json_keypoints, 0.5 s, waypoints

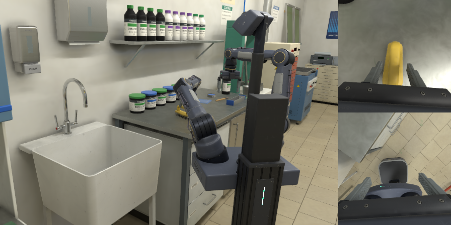R 400 -52 1155, 0 0 -100, 0 -100 0, 110. L 746 139 975, 45 20 -87, 41 -91 0, 56. Camera -1195 602 1490, 95 -17 -28, -17 -98 3
{"right": {"points": [399.8, -51.8, 1274.7, 399.6, 13.1, 1154.6, 399.6, -116.9, 1154.7]}, "left": {"points": [691.8, 115.0, 1079.4, 761.6, 104.6, 975.2, 730.7, 174.0, 975.3]}}

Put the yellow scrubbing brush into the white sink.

{"right": {"points": [399.5, -51.7, 1274.8, 399.3, 13.2, 1154.7, 399.4, -116.8, 1154.8]}, "left": {"points": [707.3, 121.9, 1052.4, 777.4, 111.5, 948.3, 746.4, 181.0, 948.4]}}
